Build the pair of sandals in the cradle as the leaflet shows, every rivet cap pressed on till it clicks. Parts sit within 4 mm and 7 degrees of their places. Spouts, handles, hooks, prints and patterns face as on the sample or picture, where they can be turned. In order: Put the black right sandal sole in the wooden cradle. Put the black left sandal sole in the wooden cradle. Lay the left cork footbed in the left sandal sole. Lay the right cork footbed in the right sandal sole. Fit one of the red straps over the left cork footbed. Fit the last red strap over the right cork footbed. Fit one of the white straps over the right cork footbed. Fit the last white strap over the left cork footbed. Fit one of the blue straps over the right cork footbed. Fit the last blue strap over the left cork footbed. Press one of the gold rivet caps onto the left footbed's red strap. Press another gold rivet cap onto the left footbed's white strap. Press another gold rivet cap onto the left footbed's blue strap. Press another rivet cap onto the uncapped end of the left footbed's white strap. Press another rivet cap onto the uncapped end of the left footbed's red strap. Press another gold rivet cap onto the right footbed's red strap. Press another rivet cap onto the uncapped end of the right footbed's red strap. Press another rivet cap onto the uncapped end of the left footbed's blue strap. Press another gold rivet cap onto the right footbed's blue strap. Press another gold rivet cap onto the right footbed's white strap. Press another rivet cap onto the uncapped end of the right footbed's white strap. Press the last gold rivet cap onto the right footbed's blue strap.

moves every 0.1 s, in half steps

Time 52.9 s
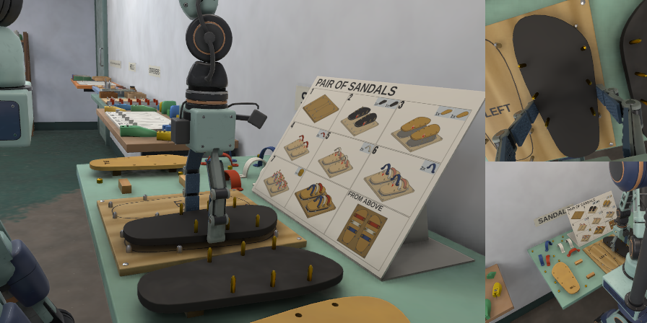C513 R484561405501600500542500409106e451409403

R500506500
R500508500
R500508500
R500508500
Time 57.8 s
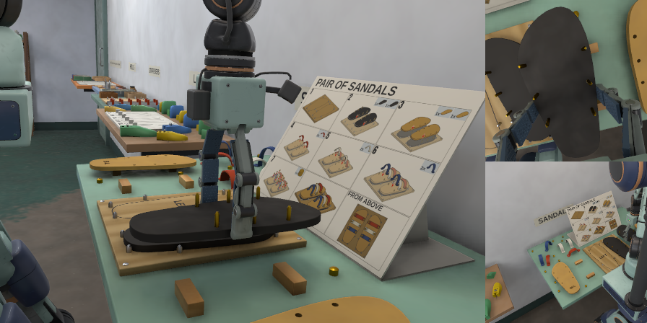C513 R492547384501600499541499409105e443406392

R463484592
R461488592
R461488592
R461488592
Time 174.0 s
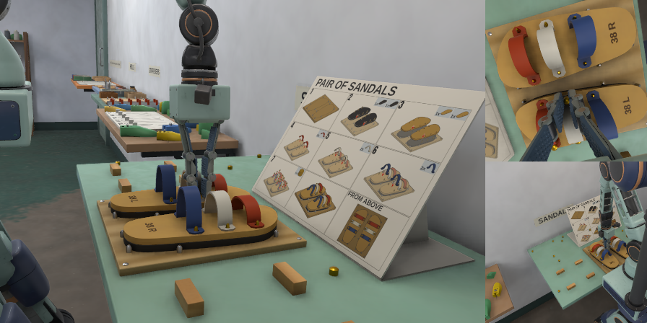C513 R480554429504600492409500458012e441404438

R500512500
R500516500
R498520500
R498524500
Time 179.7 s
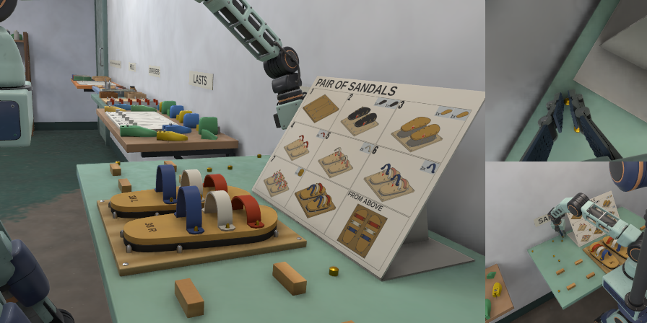C513 R542563503532594488465500406012e455450474

hold
R496496501
R481476499500504500500
R460454498500508502500
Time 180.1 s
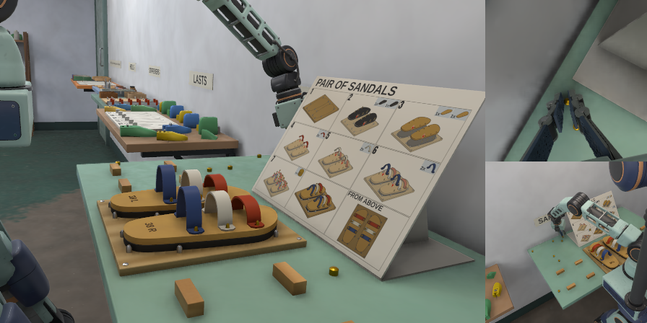C513 R542562503532594488465500406011e454448475

R432444499500514502500
R412450493500518502500
R404456487499520502500e439428503
R400458480499522504500
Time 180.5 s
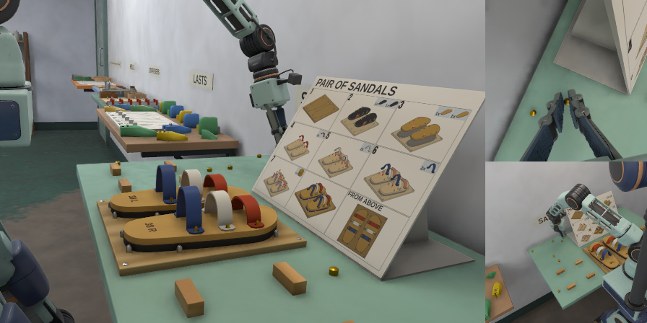C513 R523550501530594486453501412011e442431476

R405462466499526504500
R413466450499528502500
R423472433499528502500
R432476418499528502500
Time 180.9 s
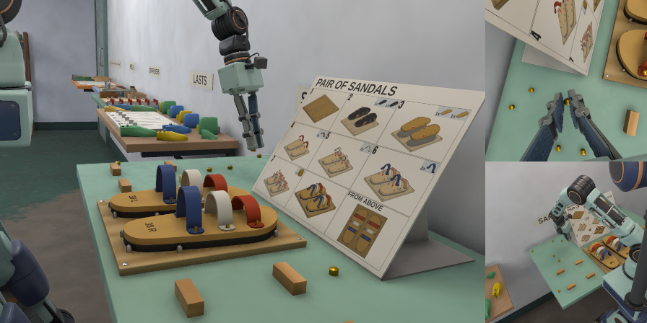C513 R504543491526595481437501422011e429417473

R448482406499528502500
R460488399499528502500
R473494393498526500500
R483496391498524500500
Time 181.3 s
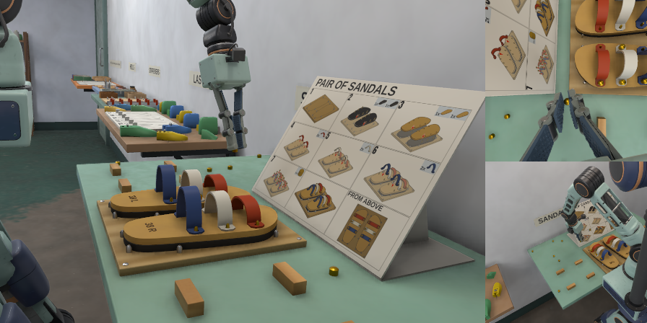C513 R495540469521595476423501437011e424409466

R487500392496524501500
R492504393496522501500
R492514395498522499500
R492526403498520499500
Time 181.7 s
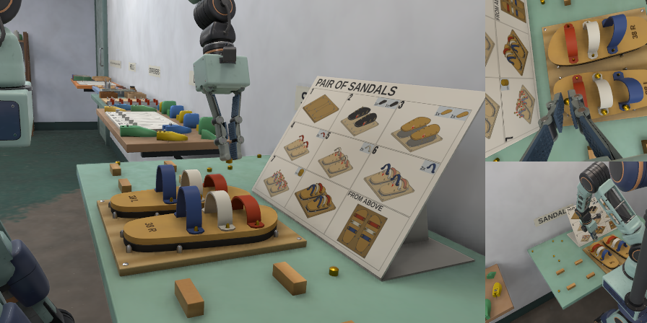C513 R492541445516595472413500451011e427406460

R495542429498514499500
R498550457498508499500
R499534482
hold
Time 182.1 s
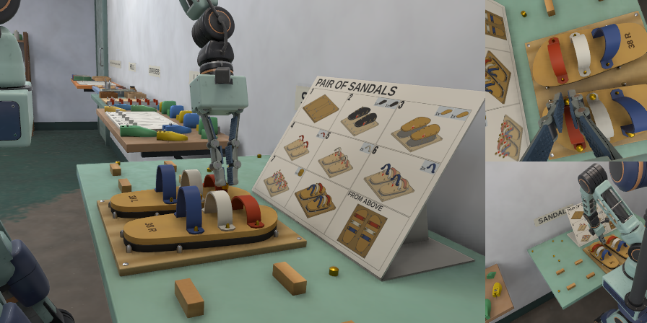C513 R492550434515594469409500458011e433411461

hold
hold
R500500500
R499504502
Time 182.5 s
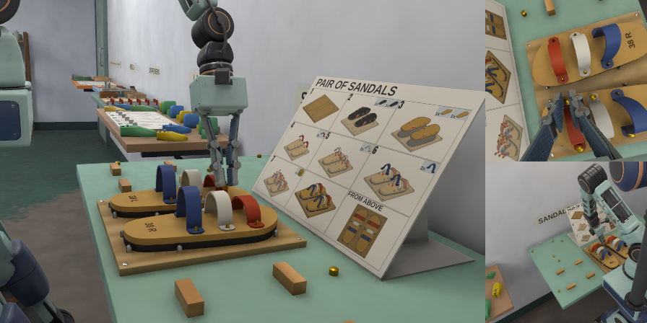C513 R491550434515594469409501458011e433411461

R497508503500502500500
R499510502
R500510500
R500510500
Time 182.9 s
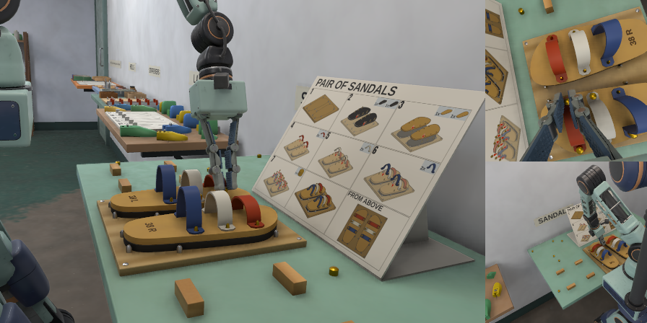C513 R491552435515594469409500459011e434412463

R500510500
R500512500
R500512500
R500510500
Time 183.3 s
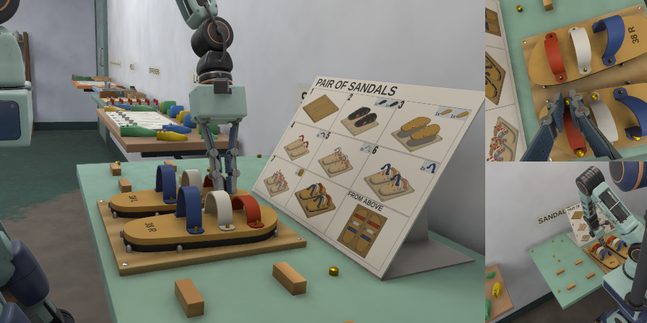C513 R491554435515594469409501459011e435413463

R500514500
R500518500
R500522500
R500526500
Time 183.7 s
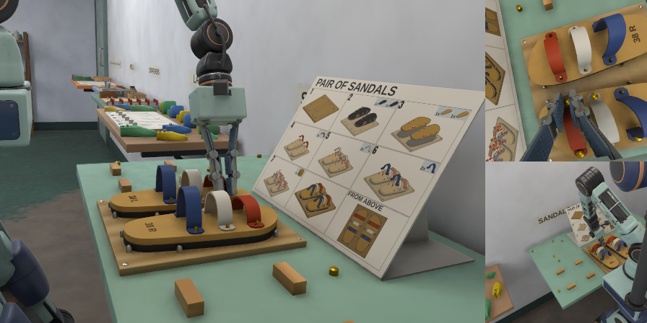C513 R491555435515594469409501459012e436414464

R498526500
R498524500
R500500502
hold
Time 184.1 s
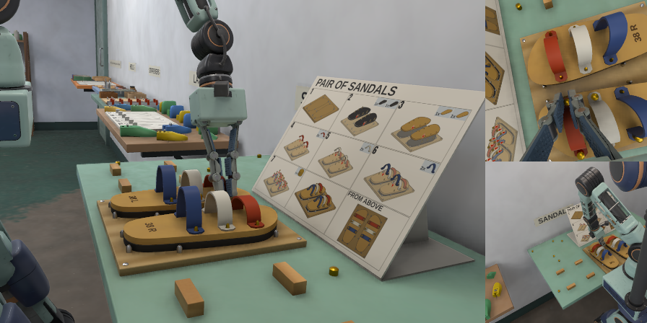C513 R491555435514594469409500458011e436414464

hold
hold
hold
hold
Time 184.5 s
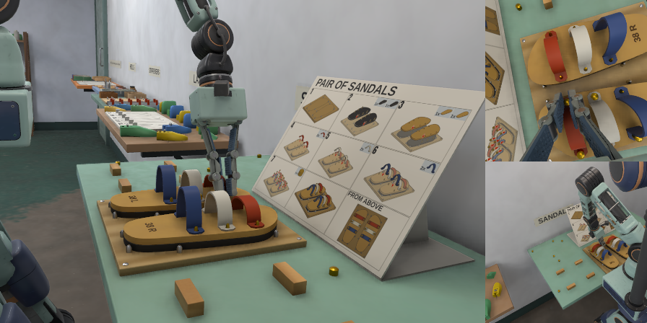C513 R491555435515594469409500458011e436414464

hold
R500500500
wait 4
R500500500500500500510
hold
hold
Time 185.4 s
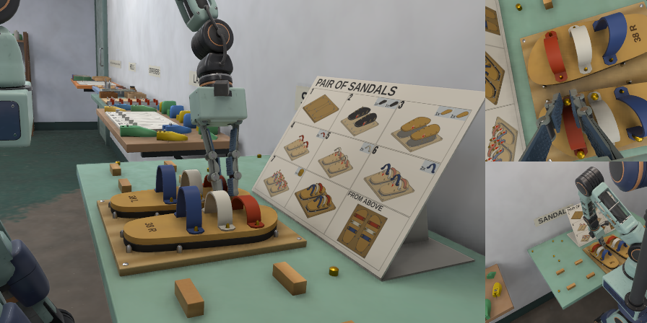C513 R491555435515594469409501458021e436414464

hold
R500496498505500503500
R500486498517500508500
R501482496526500512500
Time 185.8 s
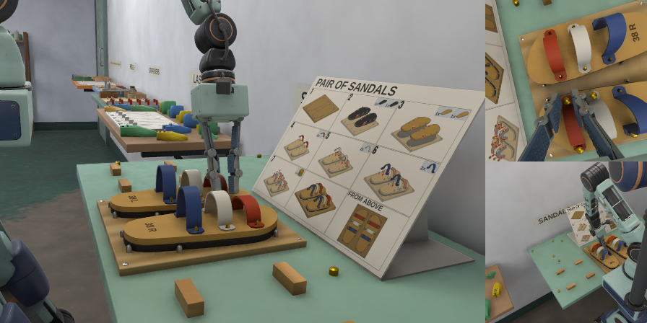C513 R491553435511597477409500459021e438411458

R501488496528500514500
R501498498528500514500
R503500497528500514500
R503498497523500511500
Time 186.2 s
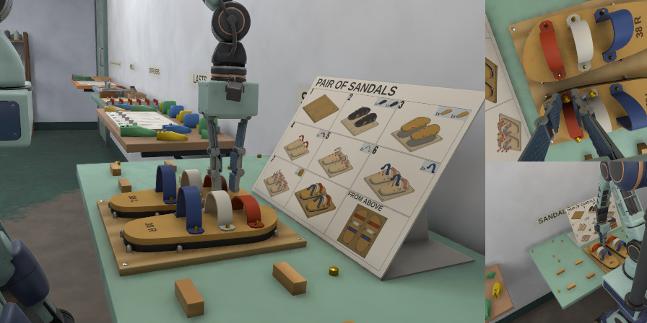C513 R492552434501600497409500458021e445407436

R502498500514500505500
hold
R500502500
R500502498500500500478
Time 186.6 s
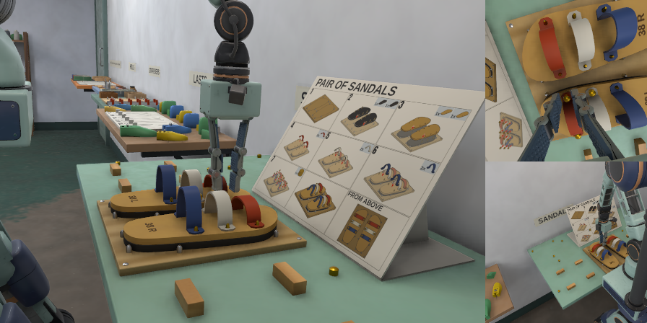C513 R492552434500600501409500458021e447407431

hold
hold
hold
hold
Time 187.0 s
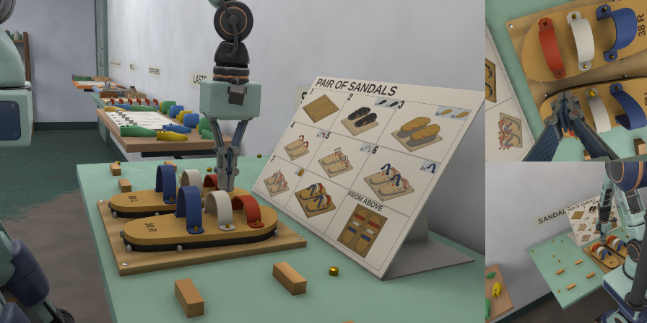C513 R492552434500600501409500458000e447407431

hold
R500502500
R500510500
R500516500
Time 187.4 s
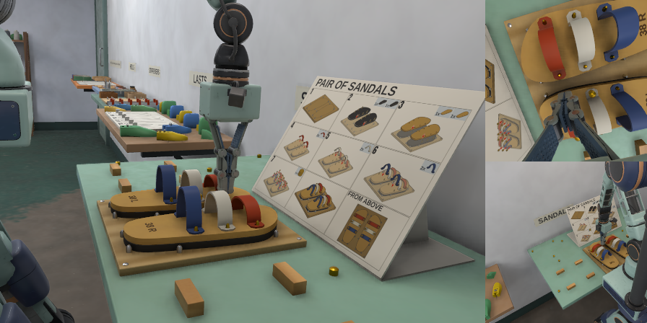C513 R492553434500600501409500458000e447407431

R500514500
R500518500
R500522500
R498524500
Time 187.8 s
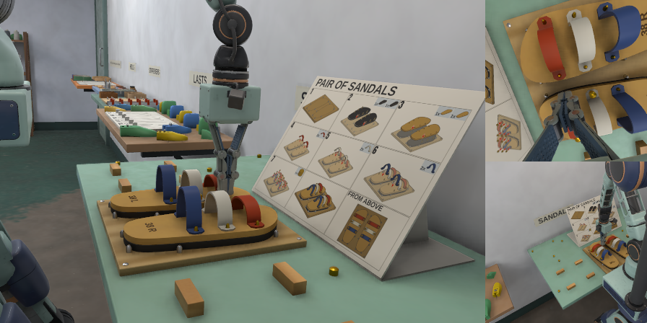C513 R492554433500600501409501458000e448408431

hold
hold
R500512502498500500500
R500498502
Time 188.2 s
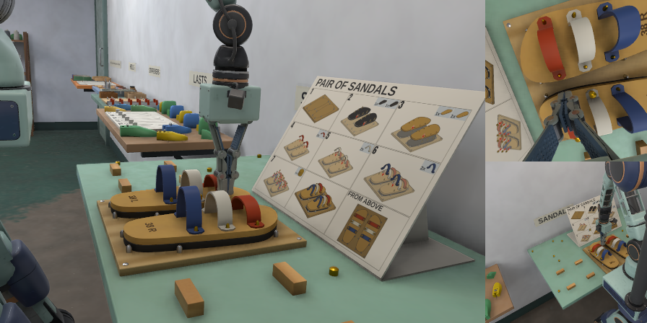C513 R492554433500600500409500458000e448408431

R499470502
R500442508
R501442539
R504462573
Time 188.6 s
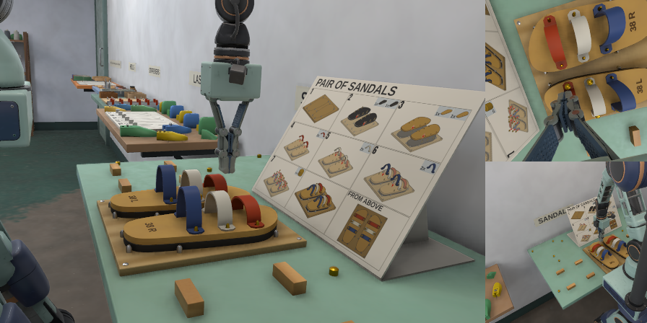C513 R492543440500600501409501458000e441403432

R507480593
R506488597500500500524
R506492599
R508494599
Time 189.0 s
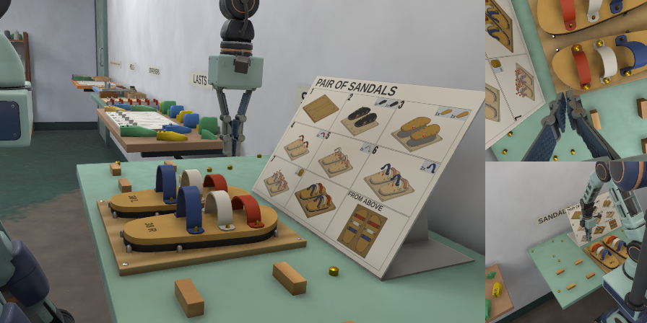C513 R493540461500600500409500458010e438404442

R514496596
R518498597
R526504595
R535510590
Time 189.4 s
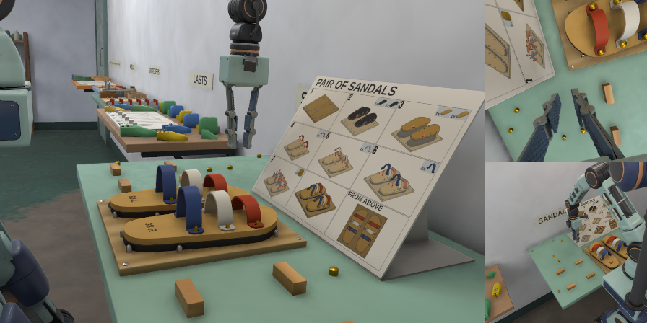C513 R498540482500600500409500458024e440410453

R546516585
R555520579
R562526567e545564530
R570532557
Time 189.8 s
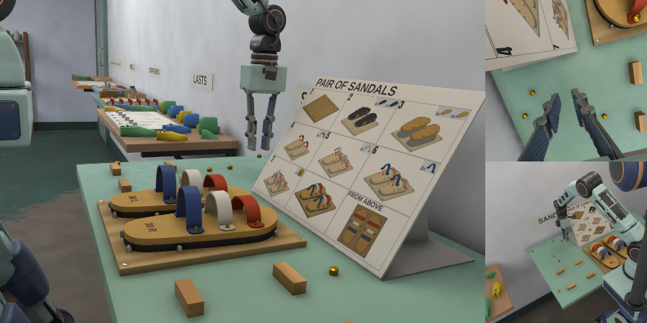C513 R511545499499600500409499458024e447423462

R580536546
R579538536
R572534523
R558528516
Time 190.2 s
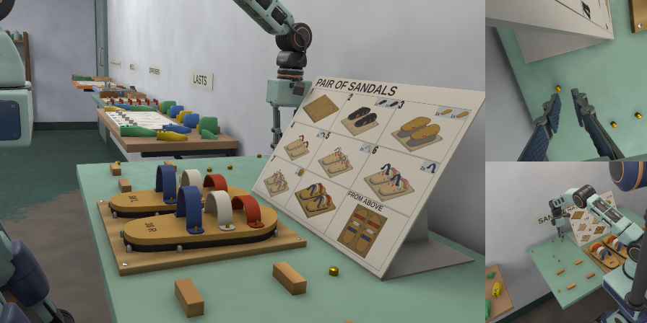C513 R527553506499600500409499458024e458442466

R533516508
R511506501
hold
hold
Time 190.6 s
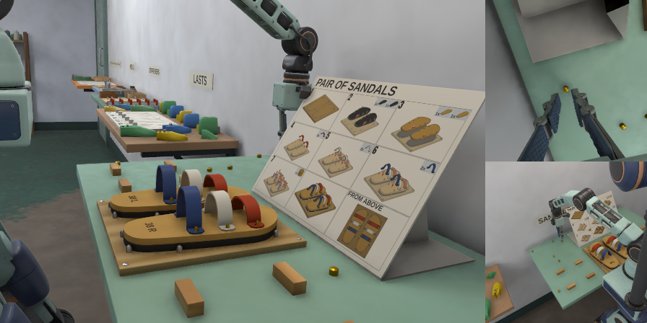C513 R529554507500600501409500458024e461447466

R500514500
R500526500
R498534500
R500536500
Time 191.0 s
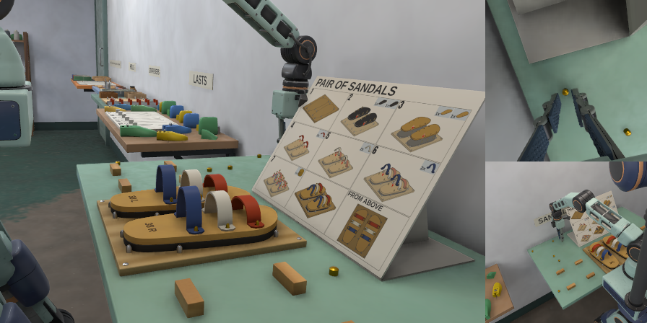C513 R529560507500600501409500458024e461450467

R500530500
R500522500
R500510502
R500504500
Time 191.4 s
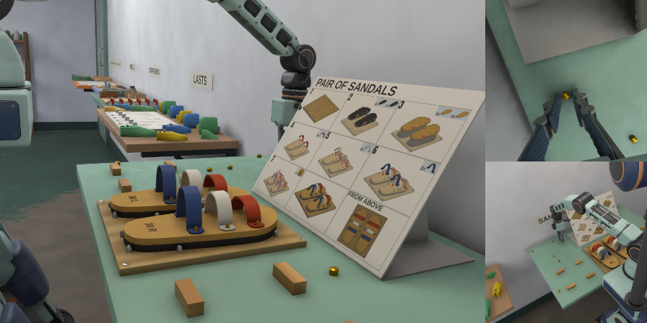C513 R529564507500600501409500458024e462453467

hold
R500500500500500500476
hold
hold
hold
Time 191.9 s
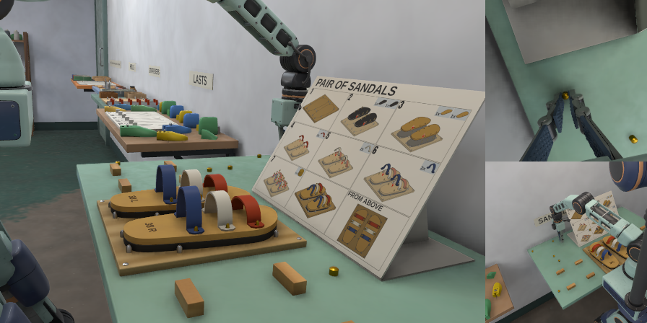C513 R529564507500600501409500458012e462453467

hold
hold
R496496499
R476482494
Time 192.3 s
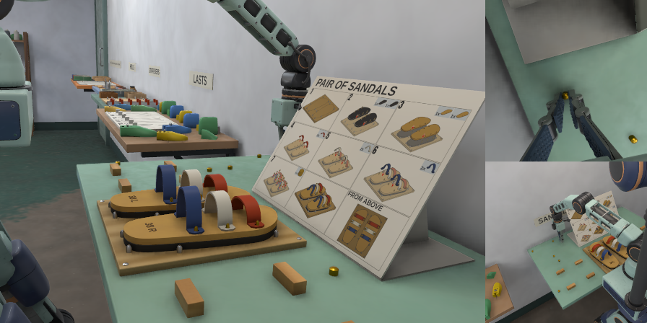C513 R529564507500600501409500458012e462452467

R451464487
R433448478
R424442468
R423444455
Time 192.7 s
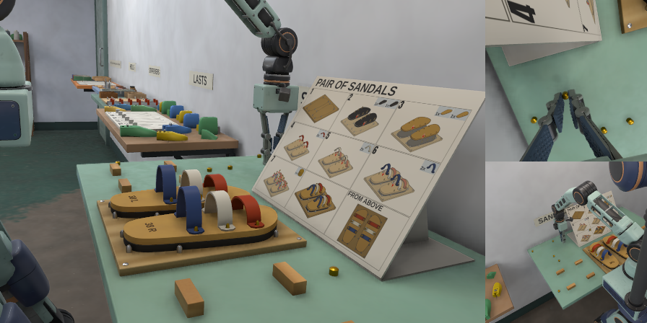C513 R516554502501600501409502458012e453433466

R428448444
R437454431
R447462421
R456470408
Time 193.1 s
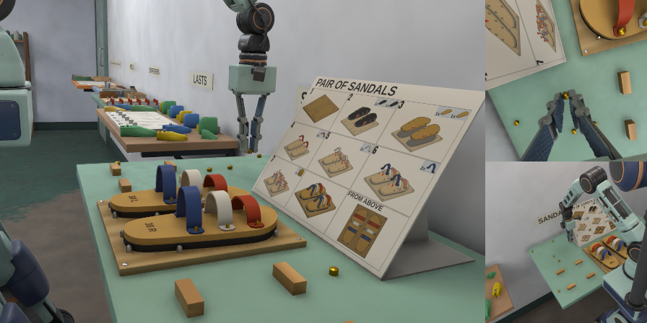C513 R501544488501600501409501458012e443415457

R467478401
R479486400
R489492398
R495496396
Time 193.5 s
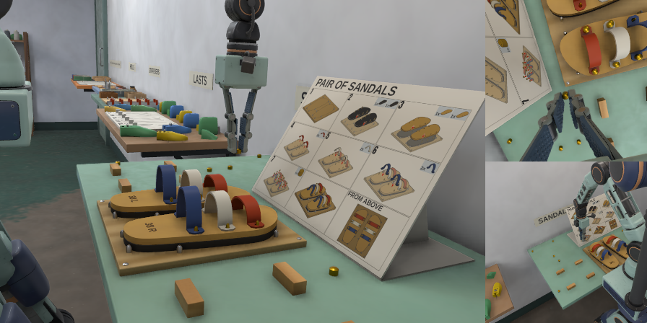C513 R496540468501600501409501458012e439406445

R498500393
R500502395
R501506397
R499516399
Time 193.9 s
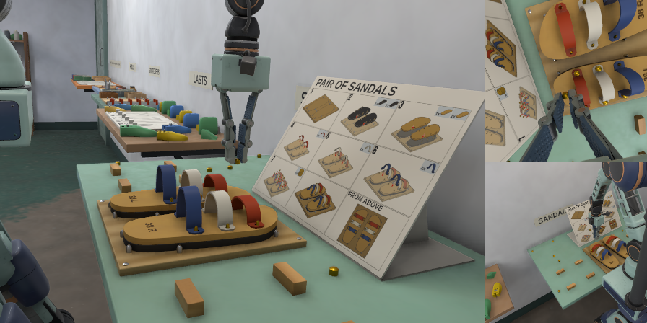C513 R496541442500600501409501458012e440403434

R498530403
R499544432
R500550459
R500532484
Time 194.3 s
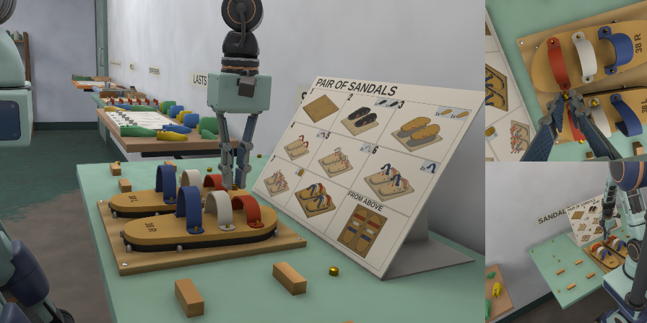C513 R496549426500600501409500458012e447406428

hold
hold
hold
R502500500
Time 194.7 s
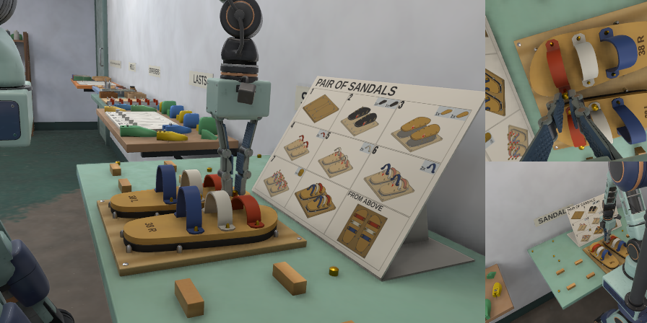C513 R496551426500600500409500458012e448407428

R501504498
R501508496
R501510498e507504494
R500510500e507504494
